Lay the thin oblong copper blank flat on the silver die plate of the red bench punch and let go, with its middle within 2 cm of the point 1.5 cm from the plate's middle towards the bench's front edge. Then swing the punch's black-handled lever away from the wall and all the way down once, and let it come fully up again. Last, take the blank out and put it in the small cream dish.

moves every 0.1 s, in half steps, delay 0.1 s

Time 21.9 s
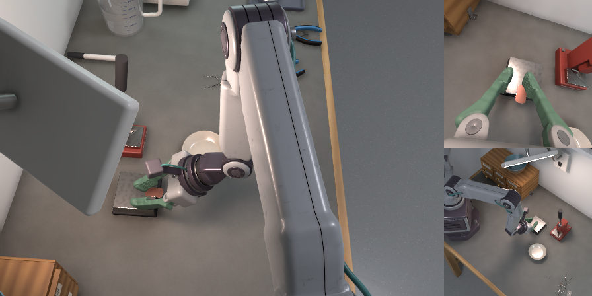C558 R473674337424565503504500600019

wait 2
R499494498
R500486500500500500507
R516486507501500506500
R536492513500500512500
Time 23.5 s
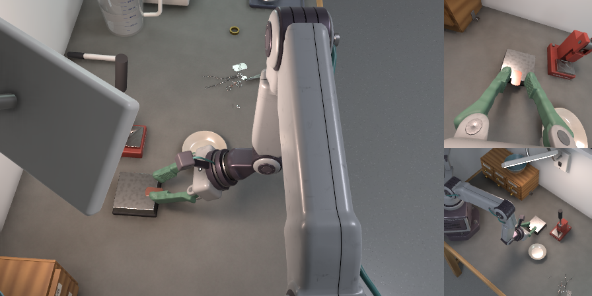C558 R481672339418557503504501600027

R500520500503500501500
R500520500
R498514501
R498508501
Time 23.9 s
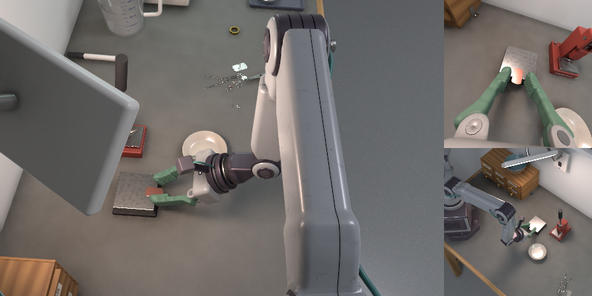C558 R481675339418557503504500600027

hold
hold
R500502500499500498473
hold
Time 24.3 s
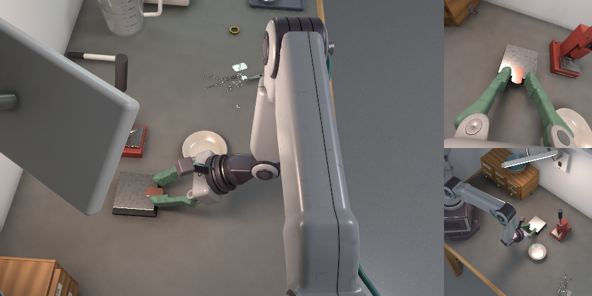C558 R481676340418557503504500600026

hold
hold
hold
hold
R501484502500498500500
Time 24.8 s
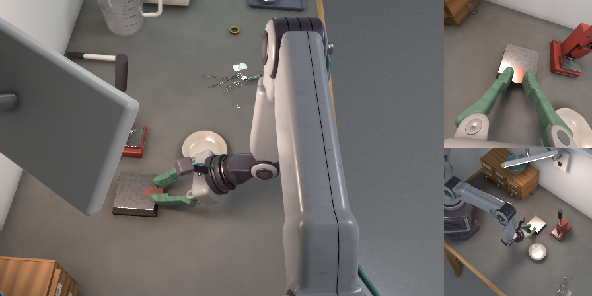C558 R481676340418558503504500600018

R501472506
R500476526
R494486548
R488496573
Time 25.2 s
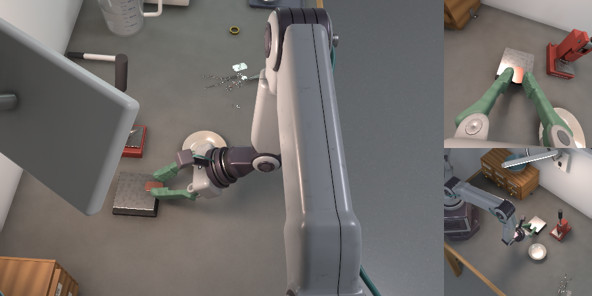C558 R481672342418558502503500600018

R485502589
R486502591500500500500
R487502586
R490502567
